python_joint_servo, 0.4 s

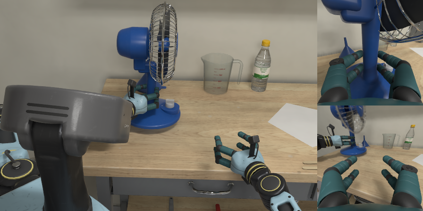R joints 72 22 -78 80 137 -9 26, 619 122 97, 44 90 -5, 90 -44 0, 56, tips 19 -36 131, 19 36 131, -19 36 131, -19 -36 131. L joints 90 82 -101 104 -13 -40 -165, 640 477 113, 96 27 -3, 28 -96 0, 26, tips 18 21 129, 19 -21 130, -19 -21 130, -19 22 130. Torso joints 576. Camera -102 -336 681, 60 63 -49, 73 -69 2
right.servo_j([1.259, 0.389, -1.365, 1.394, 2.393, -0.161, 0.445])
right.gripper.move(0.056)
right.move_thumb(0.019, -0.036, 0.131)
right.move_index(0.019, 0.036, 0.131)
right.move_middle(-0.019, 0.036, 0.131)
right.move_ring(-0.019, -0.036, 0.131)
left.servo_j([1.571, 1.427, -1.759, 1.823, -0.236, -0.694, -2.879])
left.gripper.move(0.026)
left.move_thumb(0.018, 0.021, 0.129)
left.move_index(0.019, -0.021, 0.130)
left.move_middle(-0.019, -0.021, 0.130)
left.move_ring(-0.019, 0.022, 0.130)
torso.move(0.576)

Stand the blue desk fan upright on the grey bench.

right.servo_j([1.258, 0.395, -1.365, 1.402, 2.392, -0.157, 0.446])
left.servo_j([1.527, 1.429, -1.704, 1.760, -0.503, -0.351, -2.651])
left.gripper.move(0.011)
left.move_thumb(0.019, -0.004, 0.118)
left.move_index(0.019, 0.017, 0.108)
left.move_middle(-0.019, 0.017, 0.108)
left.move_ring(-0.019, -0.016, 0.108)
